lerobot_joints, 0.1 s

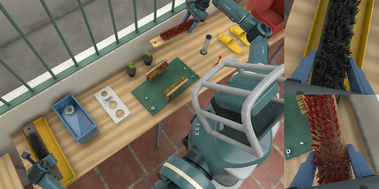R joints 61 70 -45 73 -76 93 -68, 491 -448 211, 17 47 -86, 94 -35 0, 51. L joints 50 58 -44 61 -102 61 -21, 593 507 81, 49 -11 -87, -23 -97 -1, 51. Torso joints 417. Base. Camera 94 335 1166, 31 -31 -90, -77 -64 -4
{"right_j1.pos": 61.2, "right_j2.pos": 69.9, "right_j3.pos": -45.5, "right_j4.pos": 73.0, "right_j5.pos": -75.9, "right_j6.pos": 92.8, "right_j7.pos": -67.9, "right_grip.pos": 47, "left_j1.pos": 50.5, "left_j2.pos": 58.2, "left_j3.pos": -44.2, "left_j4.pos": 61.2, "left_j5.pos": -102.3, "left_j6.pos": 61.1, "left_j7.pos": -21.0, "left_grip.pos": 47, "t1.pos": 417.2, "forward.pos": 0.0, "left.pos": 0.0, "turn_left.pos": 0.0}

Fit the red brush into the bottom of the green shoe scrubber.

{"right_j1.pos": 61.1, "right_j2.pos": 70.0, "right_j3.pos": -45.3, "right_j4.pos": 73.0, "right_j5.pos": -75.6, "right_j6.pos": 92.7, "right_j7.pos": -68.0, "right_grip.pos": 38, "left_j1.pos": 47.9, "left_j2.pos": 57.7, "left_j3.pos": -44.3, "left_j4.pos": 61.0, "left_j5.pos": -101.4, "left_j6.pos": 58.7, "left_j7.pos": -23.0, "left_grip.pos": 38, "t1.pos": 417.3, "forward.pos": 0.0, "left.pos": -0.1, "turn_left.pos": 0.0}
